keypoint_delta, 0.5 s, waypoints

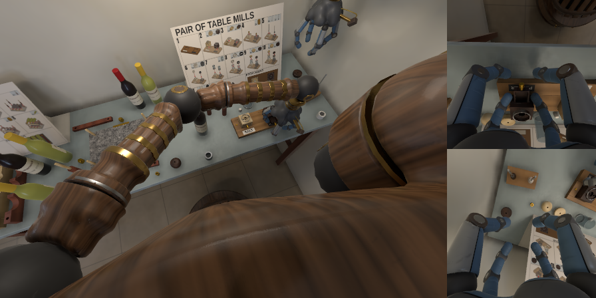R 397 524 738, 0 100 0, -100 0 6, 70, tips 0 -45 179, 45 0 179, 0 45 178, -44 0 179. L 265 724 438, -5 99 11, -41 8 -91, 70, tips 0 46 179, 44 0 178, 1 -44 178, -44 1 179. Base. Camera 1621, 0 92 38, 100 0 0

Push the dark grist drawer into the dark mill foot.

R500500500504500500495500500t500501500i500500499m500501500r500500500 L505498484500500486506504497t500502500i504500500m498496500r496499500 B500500500
